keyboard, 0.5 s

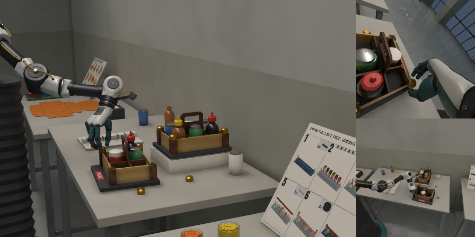R -286 482 1695, 2 100 -2, -52 -1 -85, 33, tips 14 21 124, 25 69 125, 6 70 125, -10 42 58, -22 41 53. Base. Camera 1431, -1 23 97, 100 2 0

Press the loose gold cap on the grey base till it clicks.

> r7 w1 x1 thumb 0 2 0 index -1 -2 0 middle 1 -1 0 ring 0 -1 5 little 0 -1 4
